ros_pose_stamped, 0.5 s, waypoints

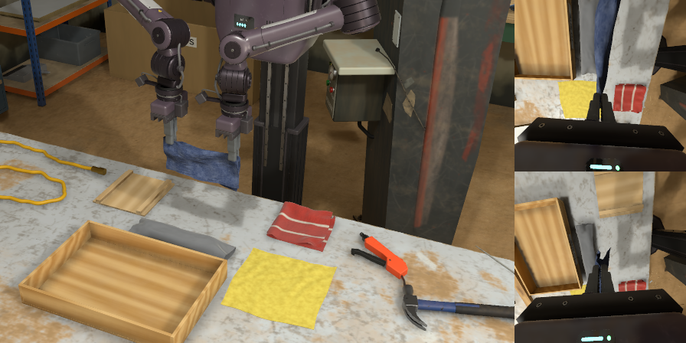R 456 -91 297, 0 0 -100, -100 1 0, 3. L 457 93 297, 0 0 -100, -100 1 0, 3. Base. Camera 1717 700 1114, -78 -34 -53, -41 91 3
right_pose: {position: {x: 0.4560, y: -0.0912, z: 0.2969}, orientation: {x: 0.705, y: -0.709, z: 0.000, w: 0.002}}
right_gripper: {position: 0.0033}
left_pose: {position: {x: 0.4574, y: 0.0931, z: 0.2968}, orientation: {x: -0.704, y: 0.710, z: 0.001, w: 0.001}}
left_gripper: {position: 0.0028}
base: {forward: 0.0000, left: 0.0000, turn_left: 0.000}

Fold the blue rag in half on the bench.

right_pose: {position: {x: 0.4558, y: -0.0915, z: 0.2462}, orientation: {x: 0.705, y: -0.709, z: -0.001, w: 0.001}}
right_gripper: {position: 0.0044}
left_pose: {position: {x: 0.4578, y: 0.0931, z: 0.2454}, orientation: {x: -0.704, y: 0.710, z: 0.001, w: 0.001}}
left_gripper: {position: 0.0043}
base: {forward: 0.0000, left: -0.0001, turn_left: 0.000}
